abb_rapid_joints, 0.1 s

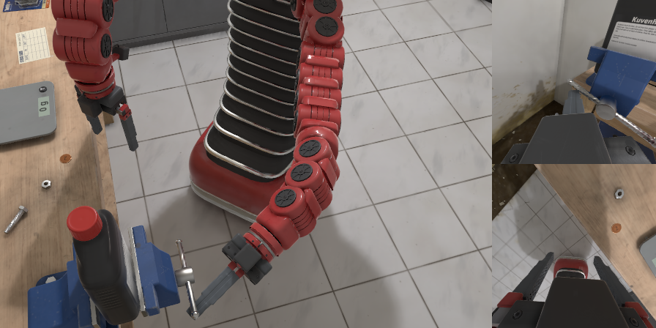R joints -12 38 -3 1 3 -39 20, 685 15 946, 0 0 -100, 0 -100 0, 80. L joints 39 24 -9 6 60 -15 -50, 900 342 916, 94 -29 -20, -23 -93 29, 0. Torso joints 517. Camera 1102 550 1686, -52 -29 -80, -49 87 0
T_ROB_R: MoveAbsJ [-12.5,37.6,-3.4,0.8,2.8,-38.6,19.9], vmax, fine, tool0;
T_ROB_R: g_MoveTo 80.0;
T_ROB_L: MoveAbsJ [39.0,24.0,-8.6,6.3,59.9,-14.8,-49.7], vmax, fine, tool0;
T_ROB_L: g_MoveTo 0.0;
Set_torso [517.3];

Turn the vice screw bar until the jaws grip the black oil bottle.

T_ROB_R: MoveAbsJ [-11.6,37.5,-4.0,1.0,3.3,-38.7,20.3], vmax, fine, tool0;
T_ROB_L: MoveAbsJ [39.4,23.9,-8.9,6.6,58.2,-15.0,-47.7], vmax, fine, tool0;
T_ROB_L: g_MoveTo 0.4;
